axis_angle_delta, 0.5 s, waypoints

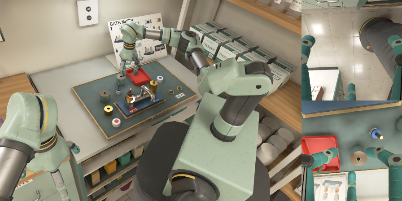R 533 -427 126, 0 0 -100, 90 44 0, 60, tips 0 -38 147, 33 19 147, -33 19 146. L 379 247 270, 0 0 -100, 0 -100 0, 142, tips 0 82 147, 71 -41 147, -71 -41 147. Base. Camera 115 401 818, 21 -69 -69, -90 -42 14

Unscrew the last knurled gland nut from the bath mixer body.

right position: -15.4 1.1 4.3; rotation: -0.01 0.10 1.00 2.3; gripper: 6.0; thumb: 0.0 0.0 0.0; index: 0.0 0.0 0.0; middle: 0.1 0.0 0.0
left position: -0.1 -0.1 0.0; rotation: -0.07 -1.00 0.05 0.1
base: 0.0 0.0 0.0
